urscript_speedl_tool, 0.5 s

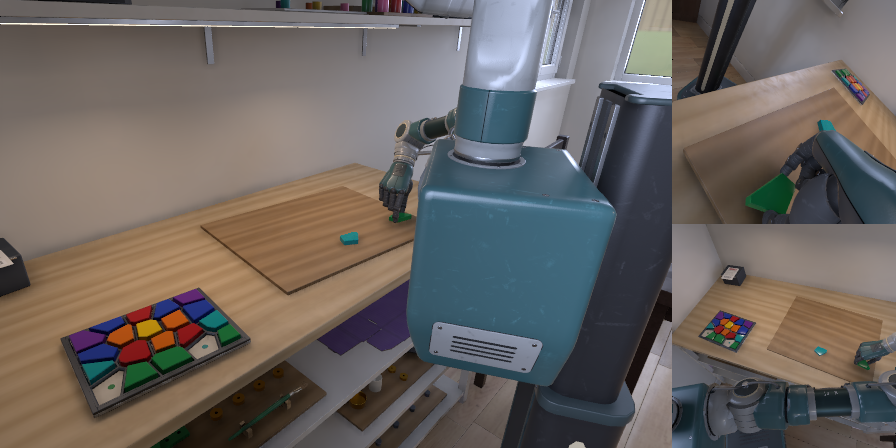R 183 477 1093, 0 100 -1, -42 -1 -91, 26, tips 15 18 124, 15 73 125, 7 44 73, -10 41 65, -21 39 59. Base. Camera 503, 1 42 91, 100 -2 0

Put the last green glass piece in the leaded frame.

speedl(in_tool([-0.025, 0.109, -0.086, 0.00, 0.00, -0.21]), a=5)
rq_move(228)
set_thumb([-0.001, 0.005, -0.001])
set_index([0.001, -0.005, -0.001])
set_middle([0.000, 0.000, -0.007])
set_ring([0.000, 0.000, -0.007])
set_little([0.002, 0.002, -0.005])
set_base([0.000, 0.000, 0.000])
